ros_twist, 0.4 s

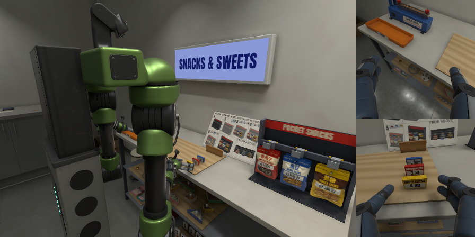R 464 30 49, 94 0 -34, 1 -100 0, 83, tips 0 -51 146, 12 50 146, -12 49 147. L 339 500 160, 71 41 -57, 50 -87 0, 126, tips 0 75 145, 12 -74 147, -12 -74 147. Base. Camera -209 -641 591, 65 71 -26, 74 -67 -1

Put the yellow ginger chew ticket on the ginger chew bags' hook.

right_twist: {linear: {x: 0.064, y: 0.004, z: -0.038}, angular: {x: 0.00, y: 0.00, z: 0.00}}
right_gripper: {position: 0.067}
right_thumb: {thumb_x: 0.000, thumb_y: 0.016, thumb_z: 0.000}
right_index: {index_x: 0.000, index_y: -0.016, index_z: 0.000}
right_middle: {middle_x: 0.000, middle_y: -0.016, middle_z: 0.000}
left_twist: {linear: {x: 0.000, y: 0.000, z: 0.000}, angular: {x: 0.00, y: 0.00, z: 0.00}}
left_gripper: {position: 0.126}
left_thumb: {thumb_x: 0.000, thumb_y: 0.000, thumb_z: 0.000}
left_index: {index_x: 0.000, index_y: 0.000, index_z: 0.000}
left_middle: {middle_x: 0.000, middle_y: 0.000, middle_z: 0.000}
cmd_vel: {linear: {x: 0.000, y: 0.000}, angular: {z: 0.000}}
